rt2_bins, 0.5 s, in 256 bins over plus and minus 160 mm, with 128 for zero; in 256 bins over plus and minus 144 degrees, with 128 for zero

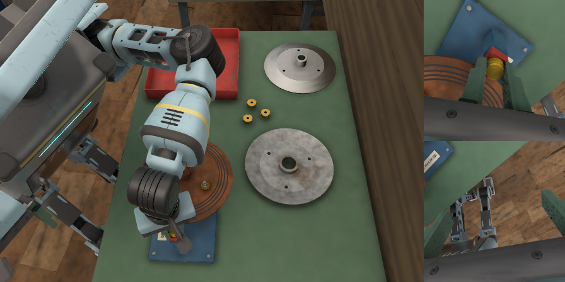R 354 -247 355, 0 0 -100, 0 -100 0, 110. L 480 -58 151, 1 0 -100, -67 -75 0, 20. Base. Camera 712 -210 882, -31 45 -84, 87 49 -6

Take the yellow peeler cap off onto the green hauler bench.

0 128 128 128 128 128 128 0 167 150 155 128 128 134 255 128 128 128
